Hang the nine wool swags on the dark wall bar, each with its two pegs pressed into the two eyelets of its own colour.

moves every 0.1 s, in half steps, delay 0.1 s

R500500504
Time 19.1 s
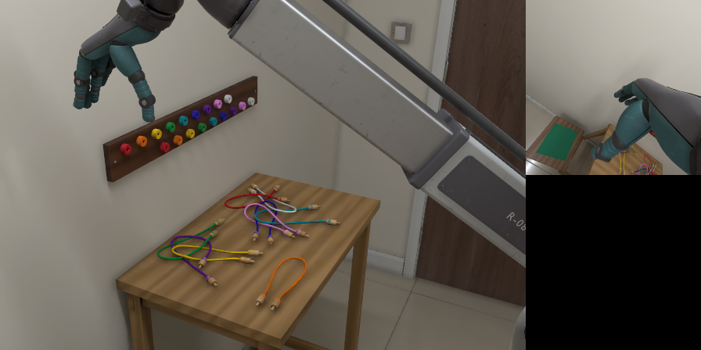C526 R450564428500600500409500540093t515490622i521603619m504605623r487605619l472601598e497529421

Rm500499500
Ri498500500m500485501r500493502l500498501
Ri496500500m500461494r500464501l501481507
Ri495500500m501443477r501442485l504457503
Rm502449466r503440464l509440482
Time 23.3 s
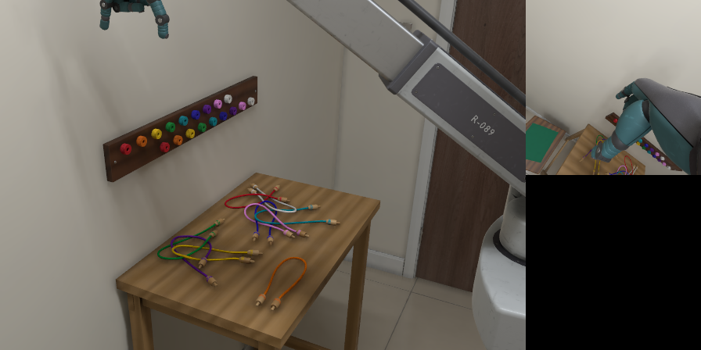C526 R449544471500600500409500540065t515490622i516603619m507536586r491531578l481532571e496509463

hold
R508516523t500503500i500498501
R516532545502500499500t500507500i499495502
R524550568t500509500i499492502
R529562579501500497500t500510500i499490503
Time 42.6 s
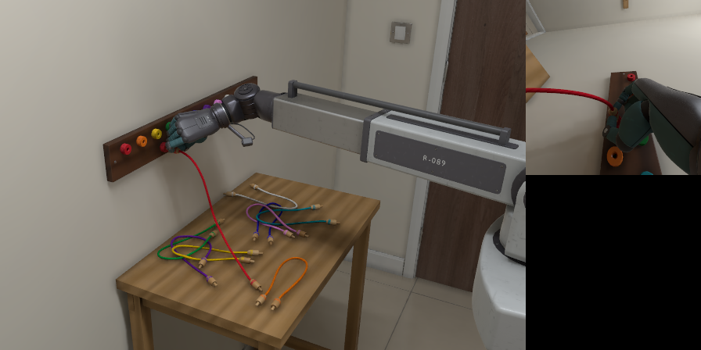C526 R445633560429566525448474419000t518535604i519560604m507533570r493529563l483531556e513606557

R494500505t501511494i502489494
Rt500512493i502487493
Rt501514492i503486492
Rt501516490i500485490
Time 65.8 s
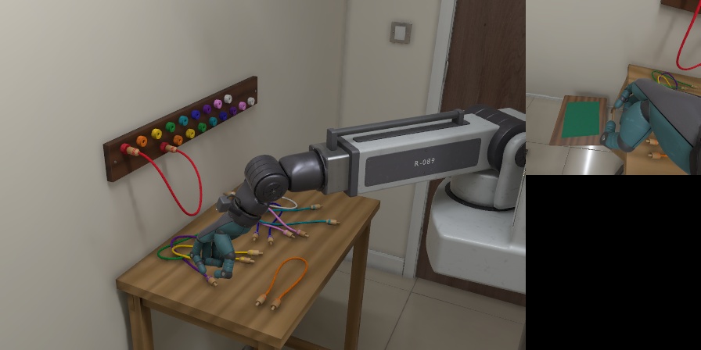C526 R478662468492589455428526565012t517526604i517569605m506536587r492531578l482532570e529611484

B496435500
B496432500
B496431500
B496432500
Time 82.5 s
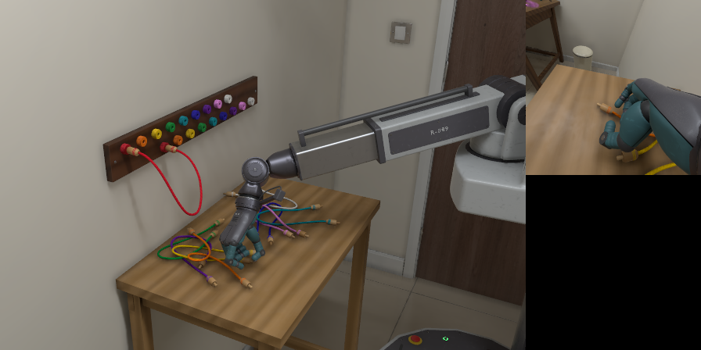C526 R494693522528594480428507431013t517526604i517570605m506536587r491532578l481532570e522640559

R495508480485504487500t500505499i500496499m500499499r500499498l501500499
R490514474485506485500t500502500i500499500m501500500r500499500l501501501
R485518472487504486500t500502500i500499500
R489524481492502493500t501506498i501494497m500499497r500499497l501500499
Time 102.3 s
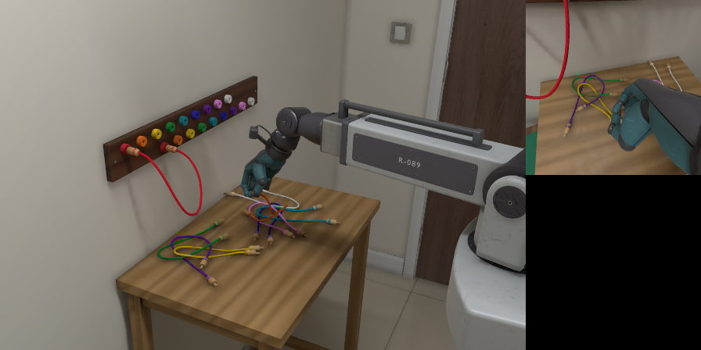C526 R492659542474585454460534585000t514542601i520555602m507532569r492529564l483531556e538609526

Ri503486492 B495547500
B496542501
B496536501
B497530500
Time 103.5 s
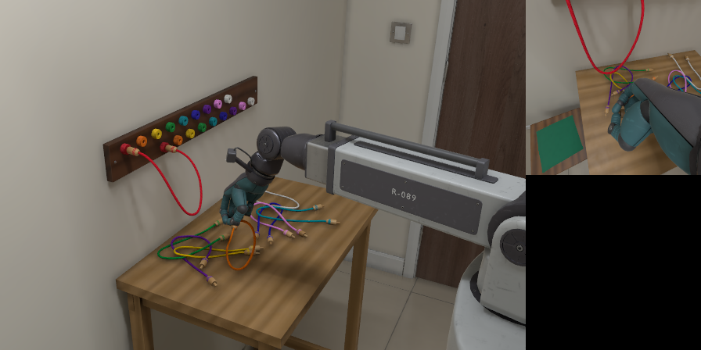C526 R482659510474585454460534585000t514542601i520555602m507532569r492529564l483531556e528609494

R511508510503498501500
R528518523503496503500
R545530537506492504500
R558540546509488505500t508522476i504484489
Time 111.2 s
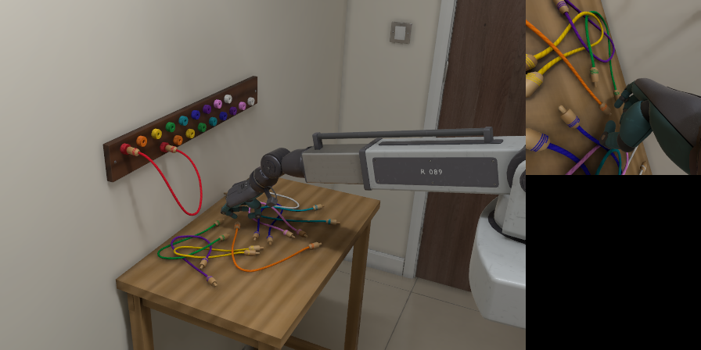C526 R488694584510592537401507507012t517526604i517570605m506536586r491531578l482532570e531639553

hold
hold
R501502502
hold
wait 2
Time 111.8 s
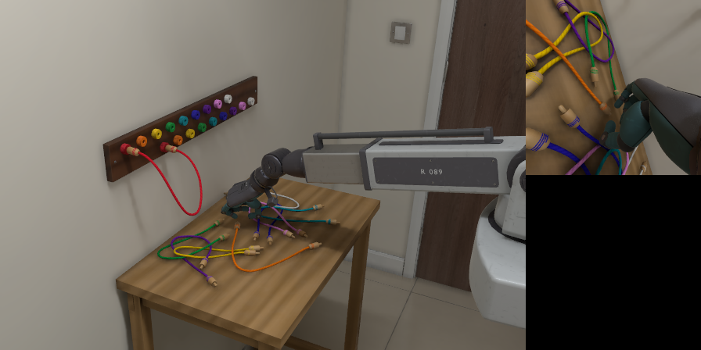C526 R488694584509592537401507507012t517526604i517570605m506536586r491531578l482532570e532639553

R488508503525500498500i500499500
R477518503549500496500t500504499i500495498m500500499r500500499l501500500
R474526501559498495500t500501500i500499500m500500501r500501500l500500501
R479530498557496494500t500503499i500497499m500500501r500500499
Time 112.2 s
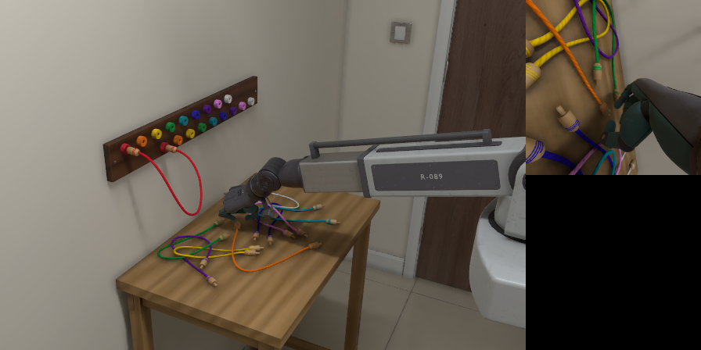C526 R486696585511582556401507509009t517527603i518567605m506536586r491531578l482532570e530643547

R486528498538496496500t501507498i501492497m500499497r500499496l501499498
R493524499515498500500t500501500i500498500m499500500r500500499l500500501
R498516501t500502501i500498500m500501501r500500501
R498508501t500501502i500497501m500501502l500501502
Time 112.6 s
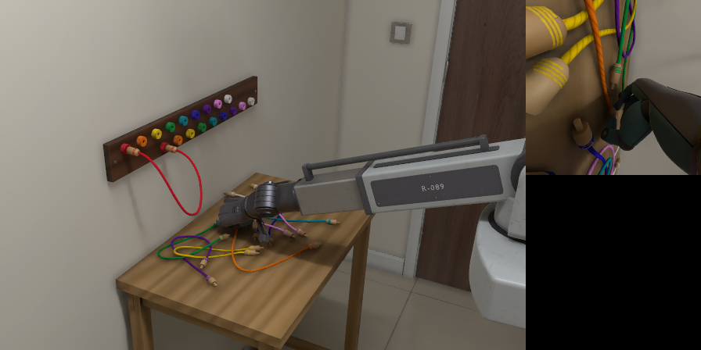C526 R484701585512568572401507509003t518531603i518563604m506536585r491531577l482532569e527653538

R498504501t500503501
Rt500504500i500496500
R501506502t500501499i500499499r500500499
Rt501506496i501493496m500499498r500499497l501500498
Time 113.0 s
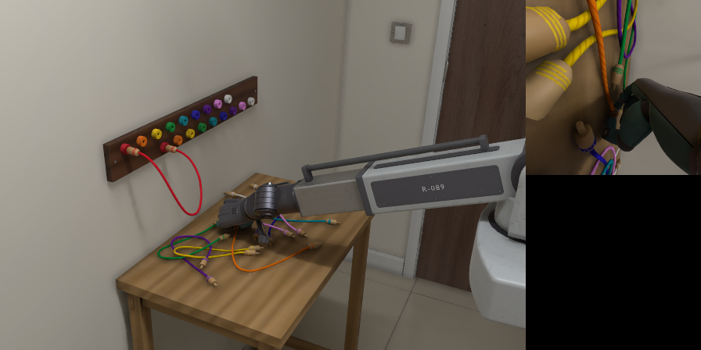C526 R483701585511568572401507509001t517533604i518561605m506536586r491531579l482532570e526654538

Rt502511494i503488493m500498496r500499496l502499496
Rt502513493i503486492m500498496r500499496
Rm500498496r500499496l502499496
Rt502514493m500498496r500499496l501499496
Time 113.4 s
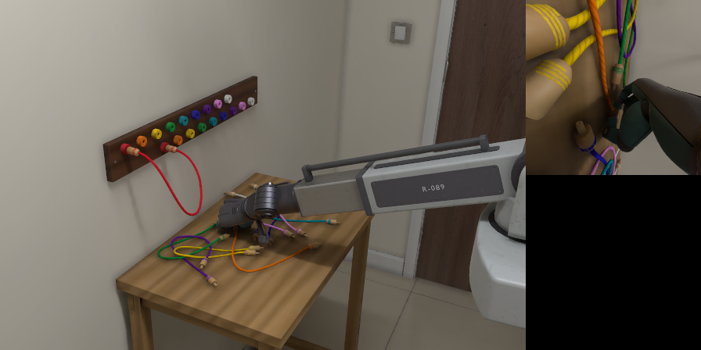C526 R483701585511568572401507509000t517534603i519559603m506534583r491530575l483531567e526654538

R501500502t502515492i503486492m500499496r500499496l501499496
R506474499t502516491i503485491m500499496r500499496l501499496
R513442494500498500500m500499496r500499496l501500496
R517408490501492502500t502512493i502489493m500499496r500499496
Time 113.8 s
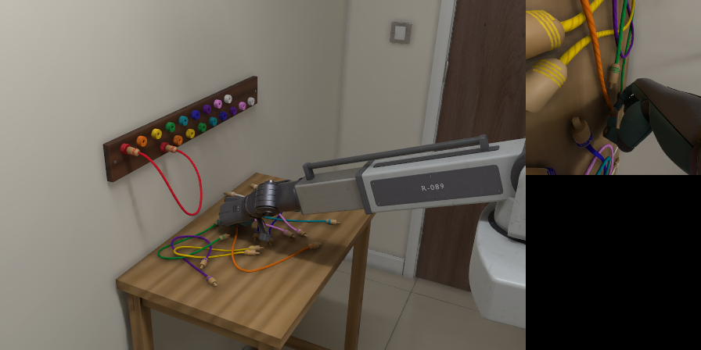C526 R485696584511568572401507509000t517535604i519559604m507533577r492529570l484530561e528649537

R520390487500486504500t501507496i501493497m500499496r500499496l500500498
R521378484500482504500t501508495i501492496m500499496r500500496l500500498
R519374483500480504500t501510494i502491495m500500496r500500496l500501498
R516372482498478505500t501511493i502489493
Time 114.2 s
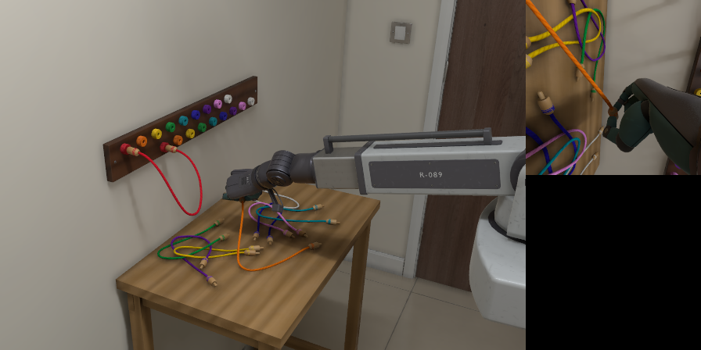C526 R488674581502568573400504499000t518535604i519560604m507532573r492528567l483530558e535634536

R513370481499478507500t502513492i503487492m500501498r500500497
R510370478499476507500t502514491i503486491
R505372478498474505500t502516490i503485490r500501498
R503372477496472506500
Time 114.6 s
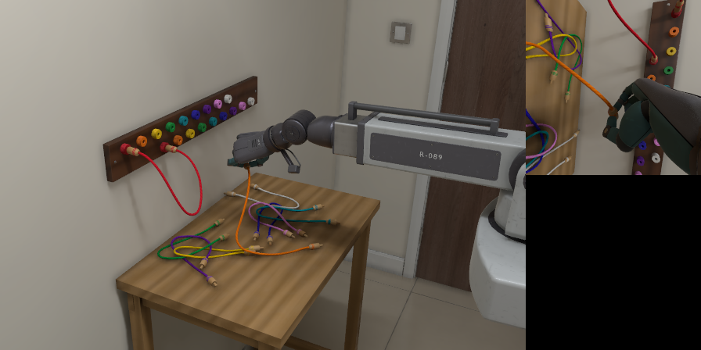C526 R491647576486569571402500482000t518535604i519559604m507532570r492528564l483531556e545613535

R500372476497472508500i503485490
R497374473495472509500
R493374470494470507500
R488374468494470507500
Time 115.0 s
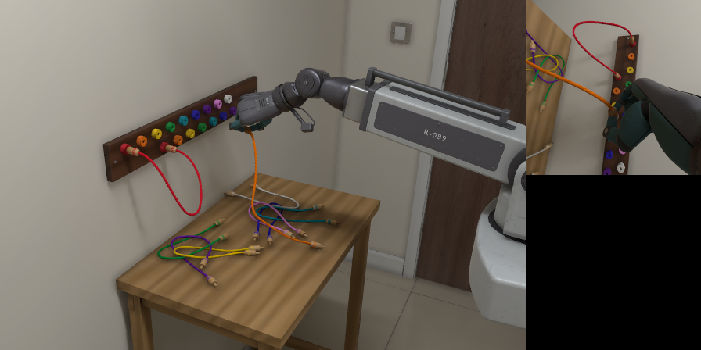C526 R490620570469569565408494462000t518535604i519559604m507533570r492529564l483531556e551592537

R484376465494470507500
R483378462494470507500
R481382454494470507500
R479392439494472505500
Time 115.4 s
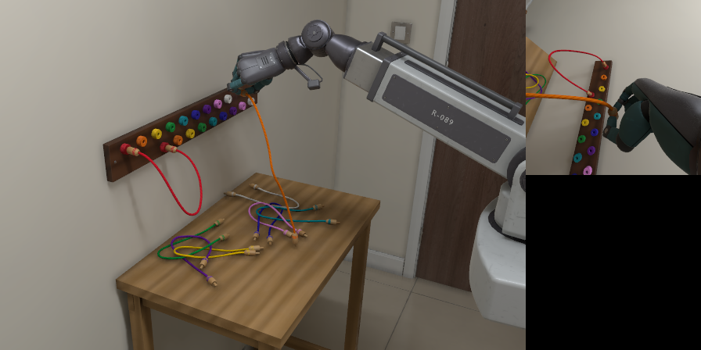C526 R487594561452569554418488443000t518535604i519559604m507533570r492529564l483531556e552572539

R479410424494472505500
R485446402494472505500
R489486382491472504500
R487526379491474504500
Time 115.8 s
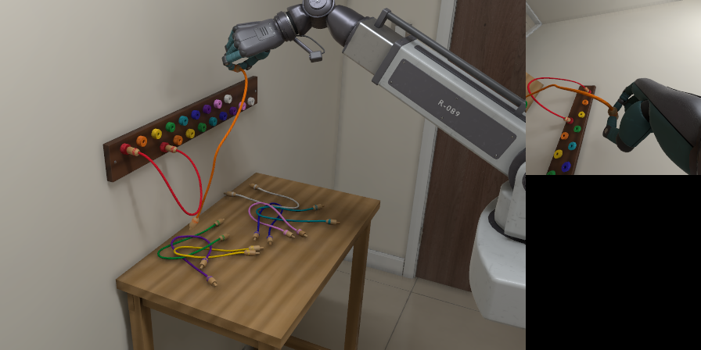C526 R484578542440569541432483429000t518535604i519559604m507533570r492529564l483531556e550558534

R479556393493474503500
R467586440493476503500
R457606491492476501500
R455610542492478501500
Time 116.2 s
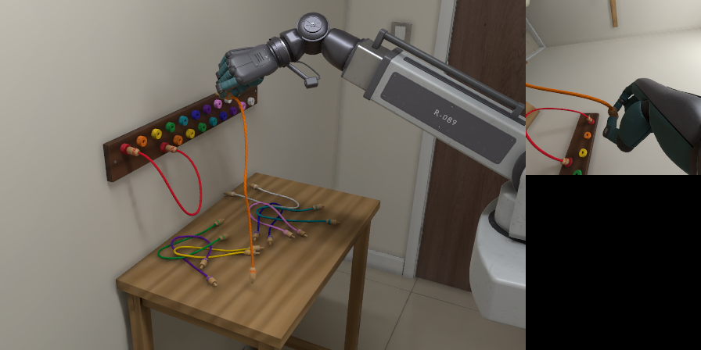C526 R479591524432569526446478419000t518535604i519559604m507533570r492529564l483531556e548567525

R460600577494482501500
R463586600496488500500
R464576606t502515490i503487492m500500499
R464566606500498500500t502514491i503488493
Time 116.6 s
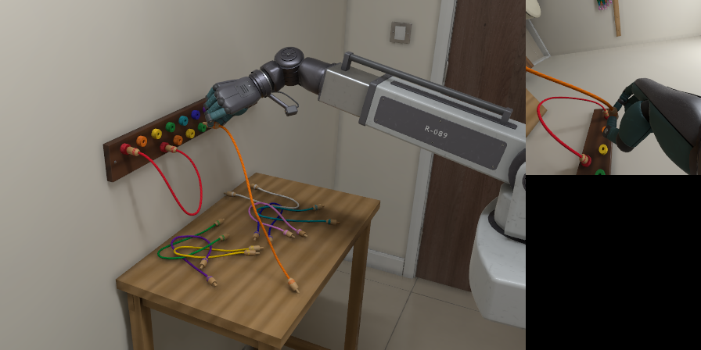C526 R469613542429569515456474414000t518535604i519559604m507533570r492529564l483531556e535588547

R462556602t502515490i503487492
R463544593t502516489i503485491
R464534582
R467526567
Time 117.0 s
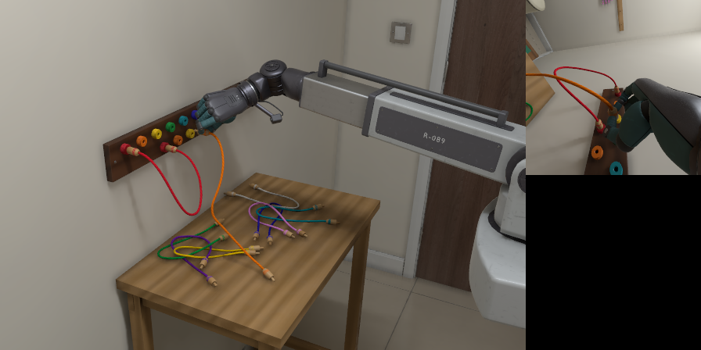C526 R462622560429569515457474414000t518535604i519559604m507533570r492529564l483531556e529594561

R470518555t502512492i502489494
R477510541t501507495i500494497r500500498
R484506529
R491502515i500493496
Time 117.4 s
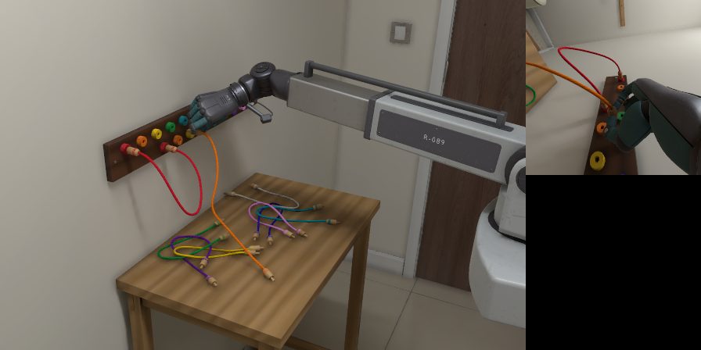C526 R457625571429569515456474414000t518535604i519560605m507533570r492529564l483531556e522598573

hold
hold
hold
hold
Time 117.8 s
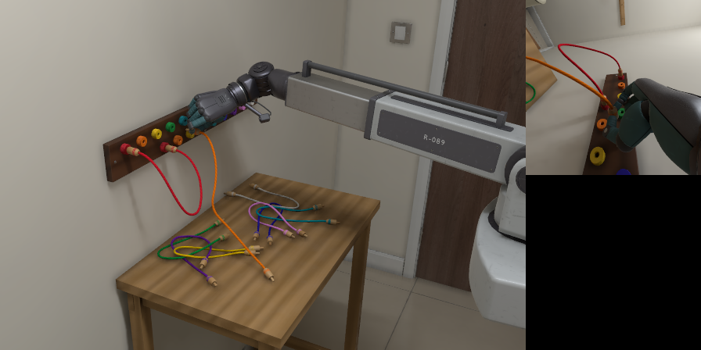C526 R456625572429569516456474414000t518535604i519561605m507532570r492529564l483531556e521598574

hold
hold
hold
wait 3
R494516501496506502500
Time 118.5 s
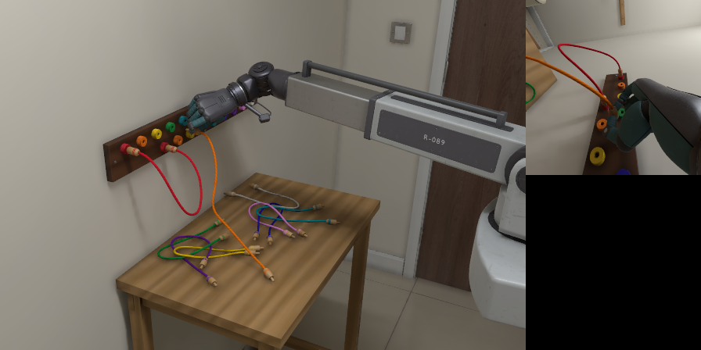C526 R456625572429569516456474414000t518535604i519561605m507532570r492529564l483531556e521598574

R489534500492512506500
R487542499490516507500
R487538499490516507500
R486524504
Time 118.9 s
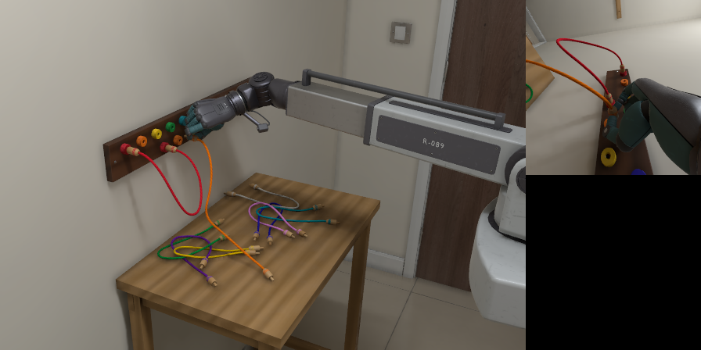C526 R454631572428568517451469418000t518535604i519561605m507532570r492529564l483531556e522604572

R485508507
R486500508
R488500508
R492500506
